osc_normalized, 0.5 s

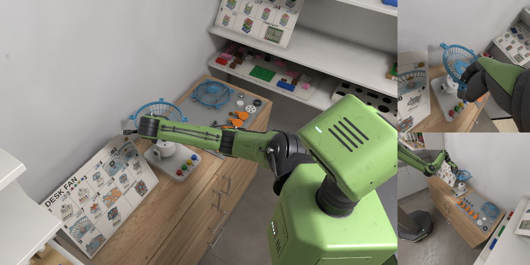R 452 -553 1070, -2 -7 -100, -9 -99 7, 21, tips 15 28 124, 23 63 125, 6 65 125, -11 43 56. Base. Camera 314 299 2041, -3 -67 -74, -100 3 1

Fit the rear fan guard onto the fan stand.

[-0.066, -0.023, -0.183, -0.012, 0.001, 0.011, 0.88, 0.000, 0.000, 0.000, 0.000, 0.000, 0.000, 0.000, 0.000, 0.000, 0.000, 0.000, 0.000, 0.000, 0.000, 0.000]
